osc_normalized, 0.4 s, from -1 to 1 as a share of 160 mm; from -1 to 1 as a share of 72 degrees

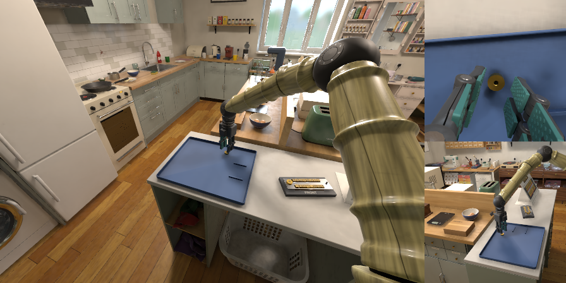R 876 -88 938, -1 0 -100, -67 -74 1, 36. Base. Camera 138 -1 1507, 81 0 -59, -1 -100 0

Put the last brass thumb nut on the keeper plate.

[-0.003, -0.008, -0.041, 0.000, 0.000, 0.000, 0.35, 0.000, 0.000, 0.000]
